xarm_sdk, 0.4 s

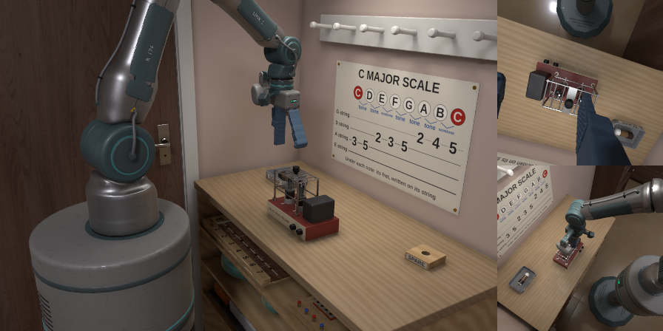R 510 40 1115, 0 1 -100, 11 99 1, 90. Base. Camera -268 -921 1483, 54 77 -34, 82 -57 -1
arm.set_servo_cartesian([510.0, 40.2, 1114.7, 179.4, 0.1, 173.6])
arm.set_gripper_position(850)
base.move(0.0, 0.0, 0.0)

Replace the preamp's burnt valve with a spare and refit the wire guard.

finish()
